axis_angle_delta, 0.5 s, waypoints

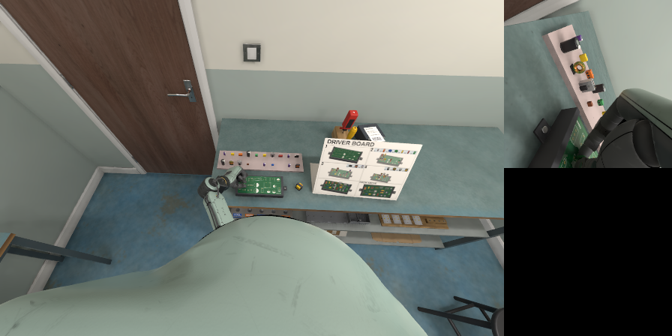R 550 166 49, 13 -56 -82, 99 14 6, 0, tips 20 46 149, 22 68 151, 8 54 76, -14 51 67. Base. Camera 97 16 936, 52 12 -84, 23 -97 0

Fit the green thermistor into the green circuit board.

position: 0.0 0.0 -0.2; rotation: 0.42 0.71 -0.57 0.6; gripper: 0.7; thumb: 0.0 -0.8 0.0; index: -0.1 0.6 -0.1; middle: 0.0 -0.2 0.8; ring: 0.1 -0.3 0.9
base: 0.0 0.0 0.0
